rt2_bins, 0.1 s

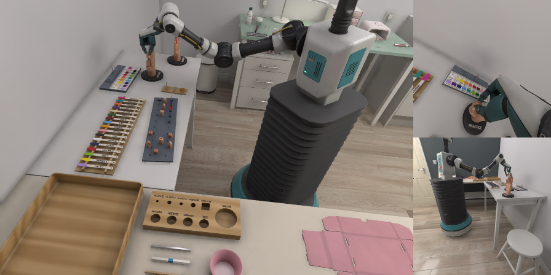R 557 -605 966, 2 -5 -100, 66 -75 5, 0, tips 15 37 124, 16 57 126, 7 45 64, -10 43 57, -22 41 51. Base. Camera 996 559 1516, -44 -60 -66, -85 53 8

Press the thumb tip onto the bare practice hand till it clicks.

0 126 121 125 127 129 131 255 128 129 127 128 126 127 128 128 128 128 128 128 128 128 128 128 128 128
